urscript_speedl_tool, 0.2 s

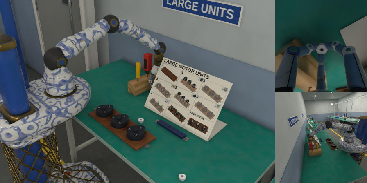R 131 832 1458, 0 100 0, -29 0 -96, 24, tips 0 -19 146, 18 10 146, -18 10 147. Base. Camera 871, 0 51 86, 100 -1 0

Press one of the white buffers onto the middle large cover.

speedl(in_tool([0.058, -0.050, -0.145, 0.00, 0.00, 0.00]), a=5)
rq_move(238)
set_thumb([0.000, 0.000, 0.000])
set_index([0.000, 0.000, 0.000])
set_middle([0.000, 0.000, 0.000])
set_base([0.000, 0.000, 0.00])
